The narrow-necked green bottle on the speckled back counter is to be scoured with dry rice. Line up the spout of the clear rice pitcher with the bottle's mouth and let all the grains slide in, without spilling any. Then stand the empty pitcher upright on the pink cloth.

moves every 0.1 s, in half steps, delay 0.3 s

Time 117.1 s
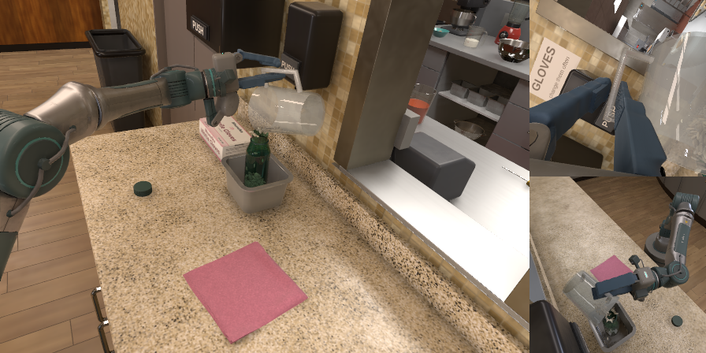C535 R518573463597493524513596475012e419578362

R466482452535486475500
R456484439545482467500
R456494434551480464500
R464498449544482468500
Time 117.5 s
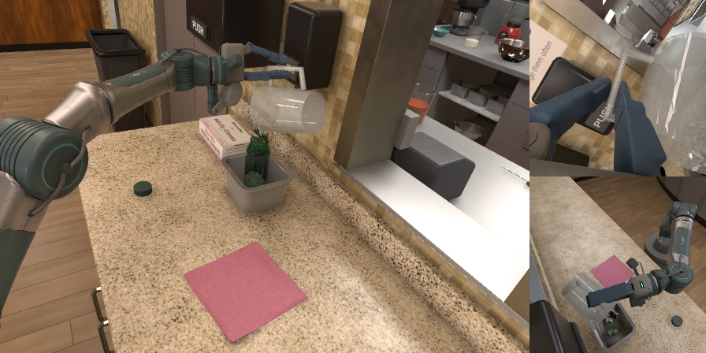C535 R518573463597493525513596474012e417574358

R481498474525488483500
R509496508495504504500
R532496539467516522500
R532494546462516526500
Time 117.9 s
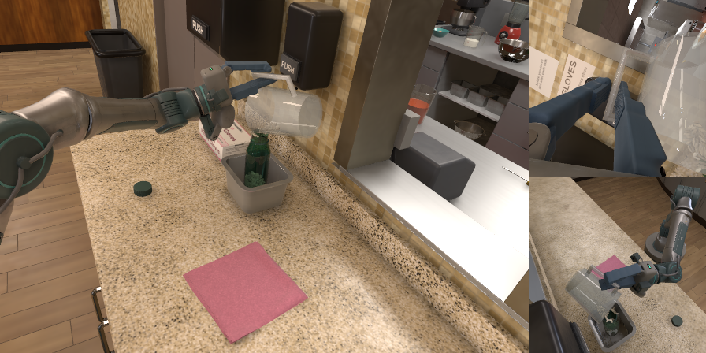C535 R510572453589466531535594505012e415569350

R515494529478508517500
R504494505
hold
hold
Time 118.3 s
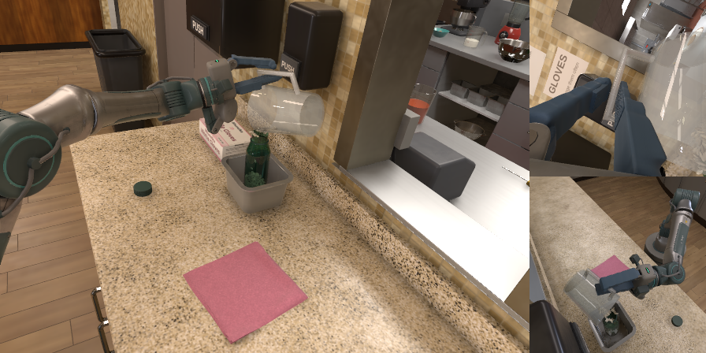C535 R515573460594481528523597488012e416572355

hold
hold
R499496494
hold
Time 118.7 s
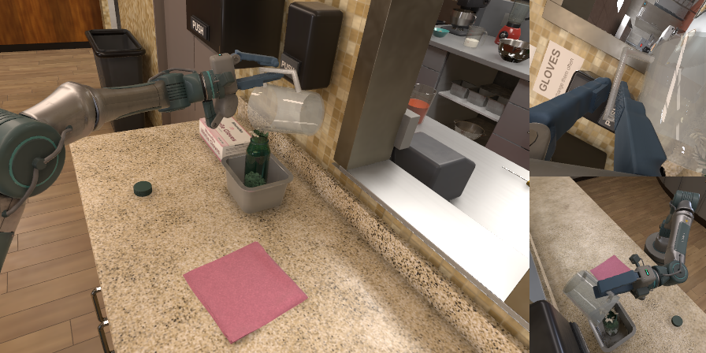C535 R515572460594482528522597487012e416572355

hold
hold
R498496496496496502500
R498496496491494506500
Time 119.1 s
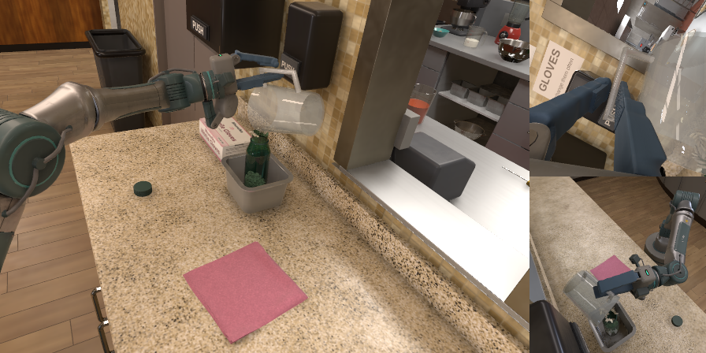C535 R515572460594482528522597487012e416572355

R498496496489492507500
R497498498490492505500
R493498500493494500500
R489496502493498496500
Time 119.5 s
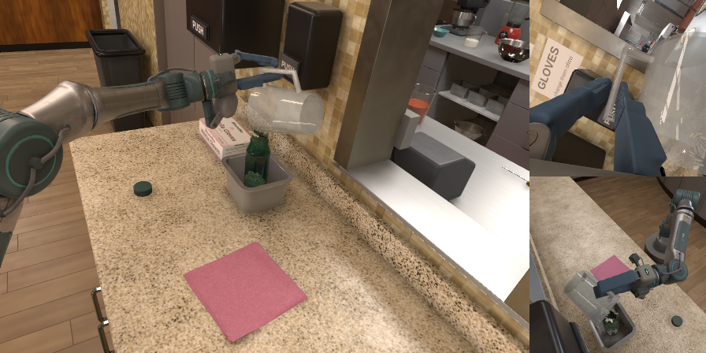C535 R515572460594486531520597484012e415570353

R486494508494500491500
R486496508492500490500
R484494506493500489500
R485494505495500490500
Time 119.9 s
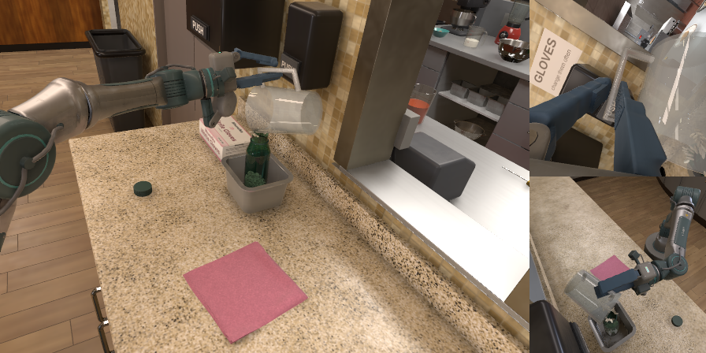C535 R513573461593488535521596479012e415570352

R485496505494500491500
R487498506494500491500
R488496504494500491500
R488496504494500491500
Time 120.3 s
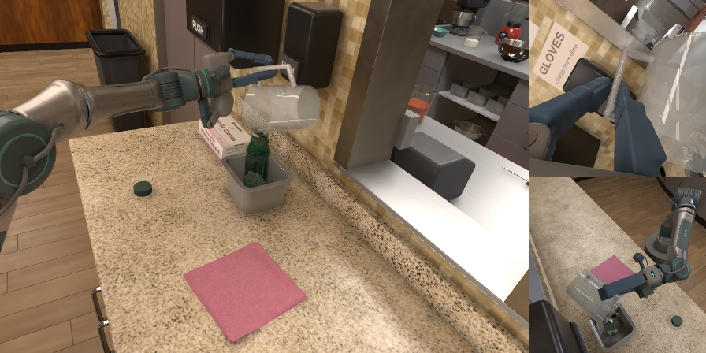C535 R511572463592483536527593475012e414570353

R488496504494500491500
R488498504494500491500
R490498505495500490500
R491498504495500490500
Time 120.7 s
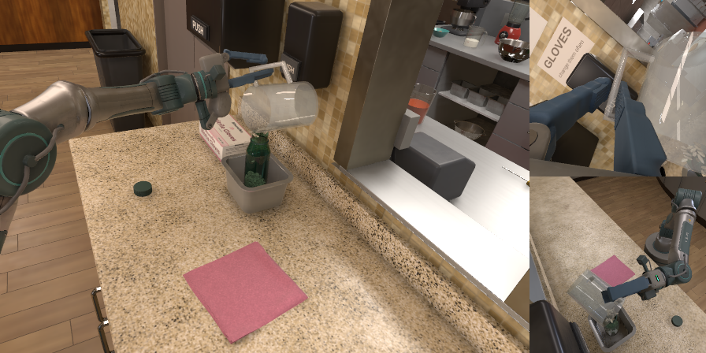C535 R508572465591479536532590470012e414571354

R488496504494500491500
R488496504495500492500
hold
R497498498
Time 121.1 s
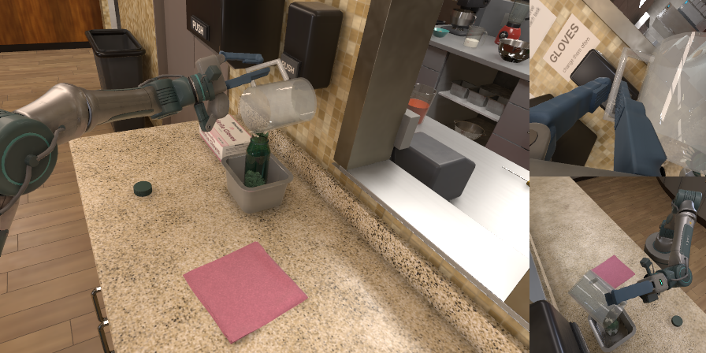C535 R506573466589475537538586467012e414572355

hold
hold
R499494497498500499500
hold
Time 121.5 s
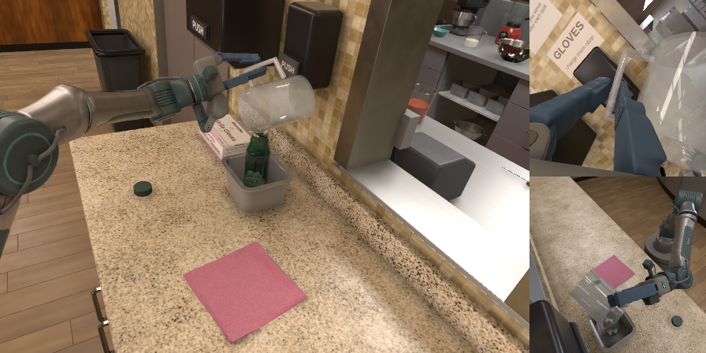C535 R505573467589474538540585466012e413572355

R507494493501496503500
R517492487505488508500
R533488485507484511500
R544490490509482513500
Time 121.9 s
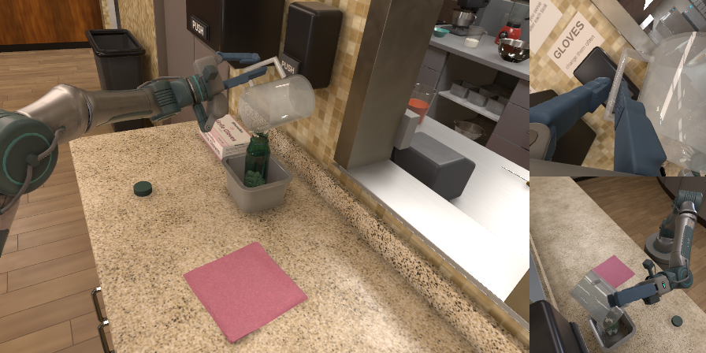C535 R505573467589474539540585466012e414571355

R547496501508482514500
R542502508508484514500
R528504508505488510500
R507506507
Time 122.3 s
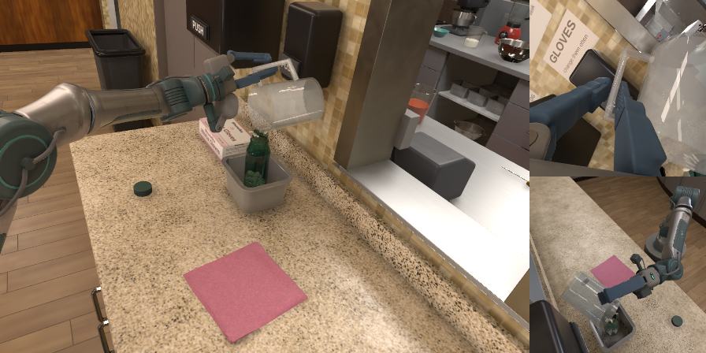C535 R512572466586479546536590474012e416570351

R492502502
R481498500
R478494498
R477494495
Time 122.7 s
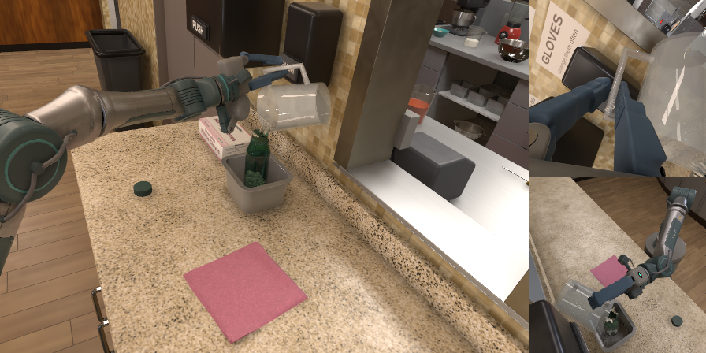C535 R516574468584483552531593479012e419570351

R476496497
R478496498
R478496498
R479496496
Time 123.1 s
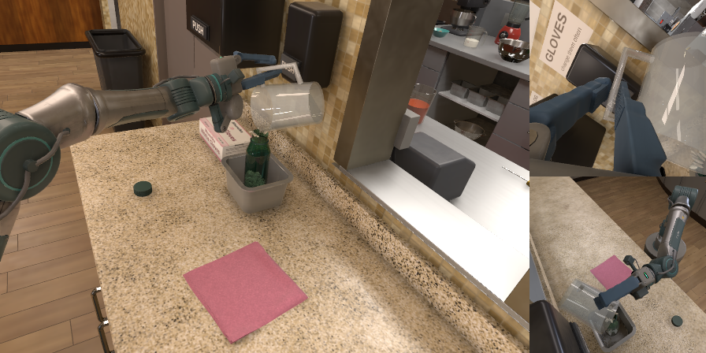C535 R512574468584483552532593479012e416569350

R479496496
R476496497
R481494497
hold
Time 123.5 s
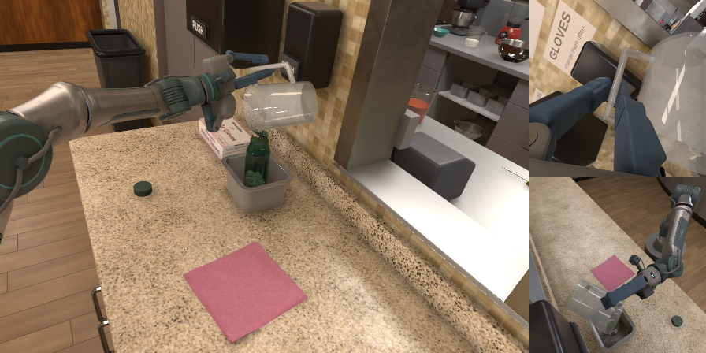C535 R508574468584483552531593479012e415568349

hold
hold
hold
hold
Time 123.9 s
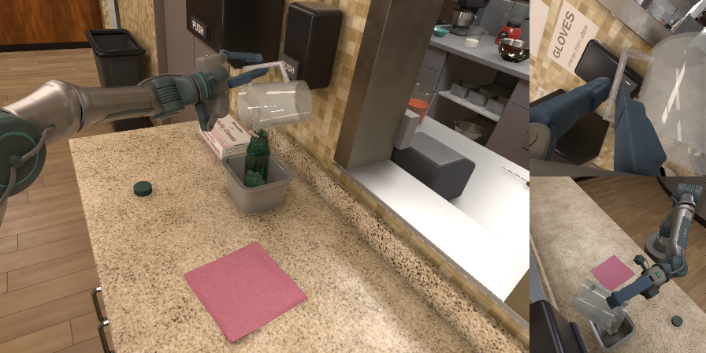C535 R505574468584483552532593479012e414568349

hold
hold
R506490490500514500500
R515484481498528499500
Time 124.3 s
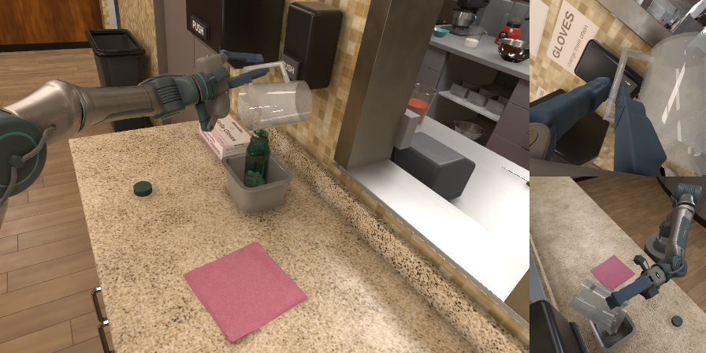C535 R506574468584483552532593479012e414568349

R517484470498536499500
R517488459500536500500
R511494450501536498500
R504498448501538498500
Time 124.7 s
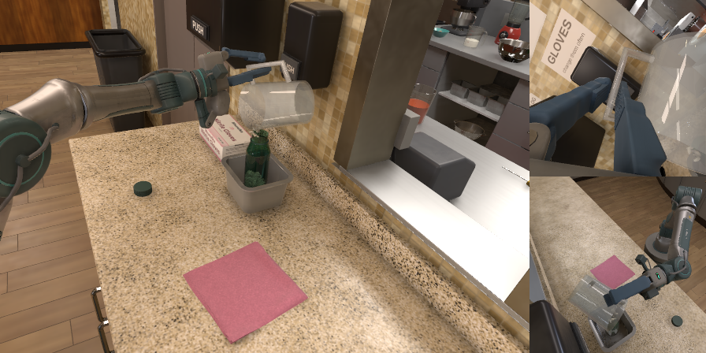C535 R508572465591483538528592474012e414570353

R496504455501538498500
R489506465500536500500
R487508480500524500500
R488506497501512498500
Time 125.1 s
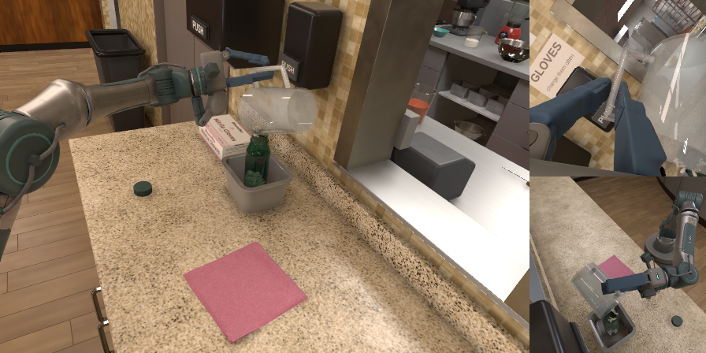C535 R509572456598483514521592468012e413574358

R490500508
R494498517
R495496518
R495496518
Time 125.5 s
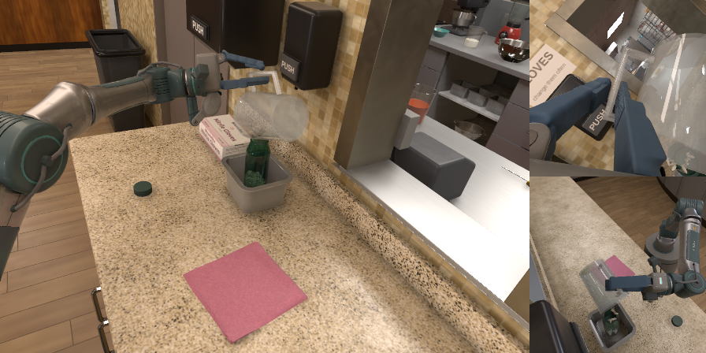C535 R507574455599483503517592466012e413578363

R494496517
R494494517
R495496516
R498496515
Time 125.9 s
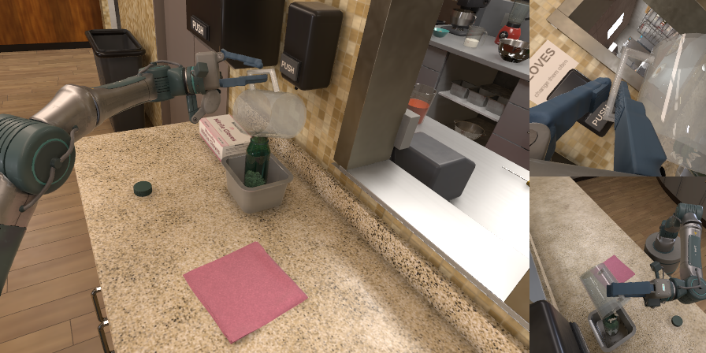C535 R506574460598483503517593466012e413581367

R498496515
R499496516
R500496514
R503498514
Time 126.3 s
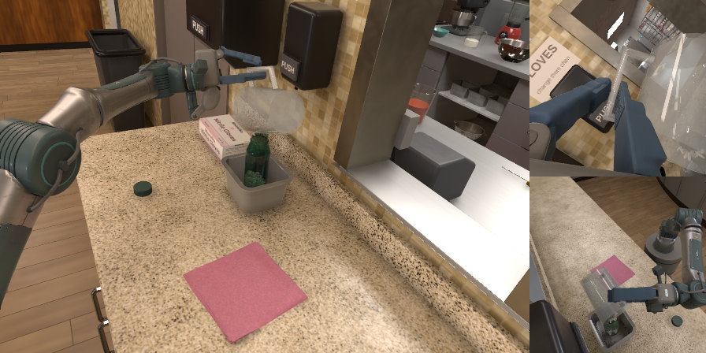C535 R506574464599483503517593466012e414585371

R501496513
R500496512
R497494512
R498496511
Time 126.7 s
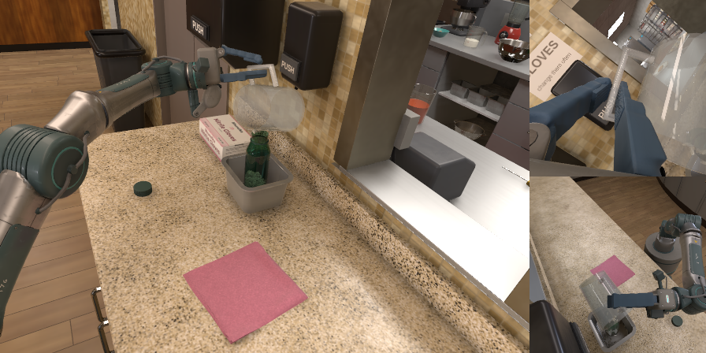C535 R507574467598483503517592466012e415589375

R498496506
hold
hold
hold
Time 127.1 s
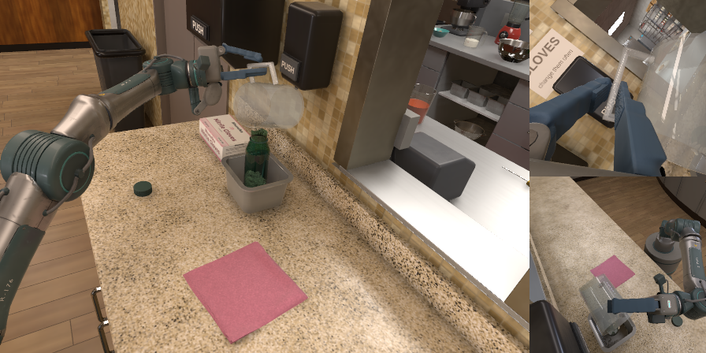C535 R506574470598483503517592466012e415593378

hold
hold
hold
hold
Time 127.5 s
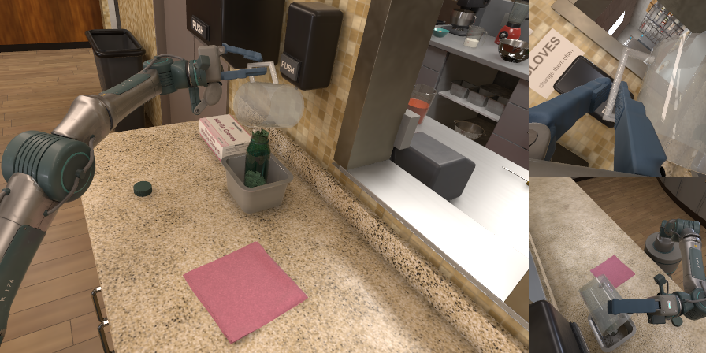C535 R506574470598483503517592466012e415593378

hold
hold
hold
hold
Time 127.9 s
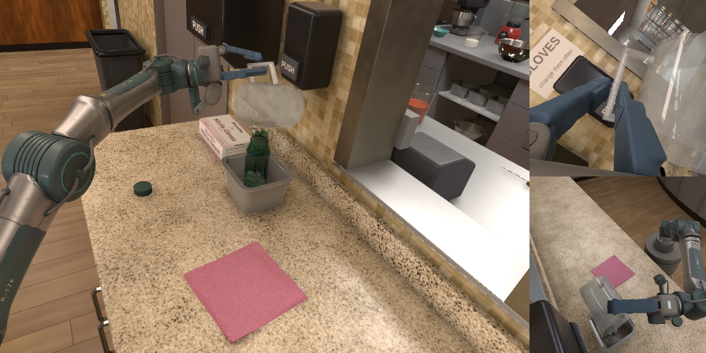C535 R506574470598483503517592466012e415593378

hold
hold
hold
hold
